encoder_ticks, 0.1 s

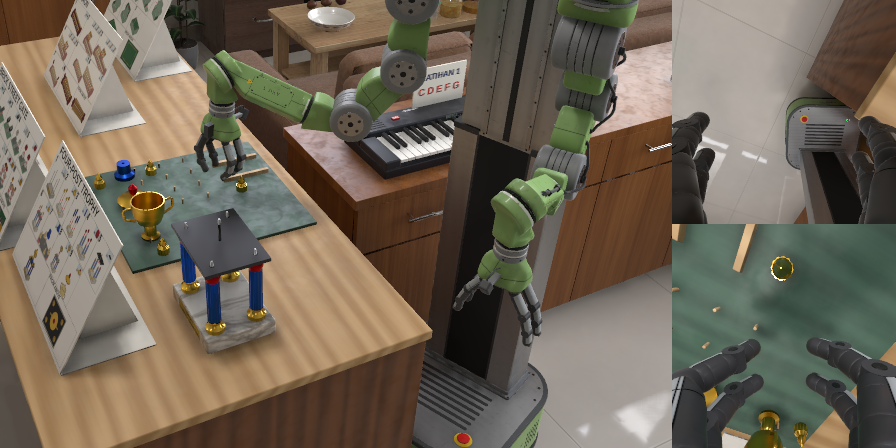R joints 57 1 25 86 129 139 -23, 321 -547 875, 7 -3 -100, -7 100 -4, 40, tips 18 -28 146, 18 28 147, -18 28 146, -18 -28 147. L joints 10 -34 61 87 119 149 -161, 383 251 908, 0 0 -100, 0 -100 0, 126, tips 18 74 147, 18 -74 147, -18 -74 147, -18 74 147. Torso joints 760. Base. Camera 1532 731 1956, -65 -49 -58, -63 78 4
2694,2061,2335,3025,3516,3631,1783,40,18,-28,146,18,28,147,-18,28,146,-18,-28,147,2165,1658,2740,3034,3401,3746,212,126,18,74,147,18,-74,147,-18,-74,147,-18,74,147,760,0,0,2048

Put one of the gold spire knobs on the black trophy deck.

2744,2033,2344,3012,3498,3627,1685,39,18,-28,146,18,28,147,-18,28,146,-18,-28,147,2164,1659,2739,3033,3400,3745,212,126,18,74,147,18,-74,147,-18,-74,147,-18,74,147,760,0,0,2048
